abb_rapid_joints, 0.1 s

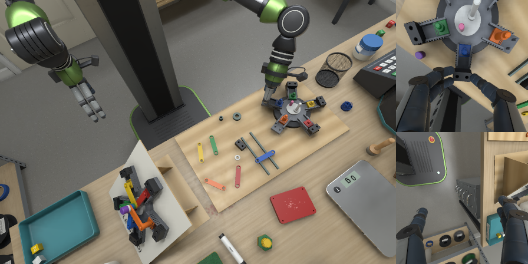R joints 0 -43 129 0 -109 0, 191 -221 164, 29 0 -96, 96 0 29, 126, tips 0 -75 146, 12 74 147, -12 74 147. L joints 23 -9 90 40 -74 95, 412 287 73, 0 1 -100, 60 -80 -1, 28, tips 0 23 146, 12 -22 147, -12 -22 147. Torso joints 769. Base. Camera 685 -86 697, -40 15 -90, 50 86 -8
T_ROB_R: MoveAbsJ [0.3,-42.7,128.7,0.0,-108.9,-0.3], vmax, fine, tool0;
T_ROB_R: g_MoveTo 126.1;
T_ROB_R: Set_thumb [0.0,-74.9,145.6];
T_ROB_R: Set_index [11.5,73.7,146.7];
T_ROB_R: Set_middle [-11.5,73.7,146.7];
T_ROB_L: MoveAbsJ [22.5,-8.7,90.3,39.6,-74.3,95.3], vmax, fine, tool0;
T_ROB_L: g_MoveTo 28.1;
T_ROB_L: Set_thumb [0.0,23.1,145.8];
T_ROB_L: Set_index [11.5,-22.2,146.9];
T_ROB_L: Set_middle [-11.5,-22.1,146.8];
Set_torso [768.8];
Set_base [0.0,0.0,0.0];

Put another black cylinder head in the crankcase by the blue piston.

T_ROB_R: Set_index [11.5,73.6,146.8];
T_ROB_R: Set_middle [-11.5,73.6,146.8];
T_ROB_L: MoveAbsJ [22.5,-8.7,89.3,40.1,-73.2,94.7], vmax, fine, tool0;
T_ROB_L: g_MoveTo 13.2;
T_ROB_L: Set_thumb [0.0,18.7,144.9];
T_ROB_L: Set_index [11.5,-19.0,146.7];
T_ROB_L: Set_middle [-11.5,-18.8,146.5];
Set_base [-0.1,0.2,0.0];
